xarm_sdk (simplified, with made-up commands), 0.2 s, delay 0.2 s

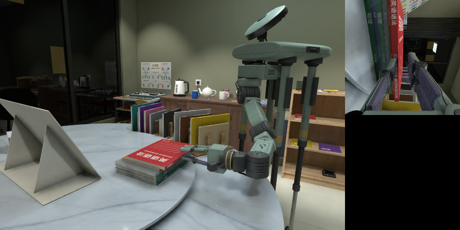R 817 304 75, 53 -84 -7, 4 -6 100, 23. Base. Camera 1203 956 379, -44 -88 -21, -90 45 1
arm.set_servo_cartesian([817.0, 303.8, 75.1, 94.0, 0.3, 32.2])
arm.set_gripper_position(162)
base.move(0.0, 0.0, 0.0)

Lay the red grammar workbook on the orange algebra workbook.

arm.set_servo_cartesian([827.6, 285.5, 75.5, 93.9, 0.2, 32.2])
base.move(0.1, 0.2, 0.0)
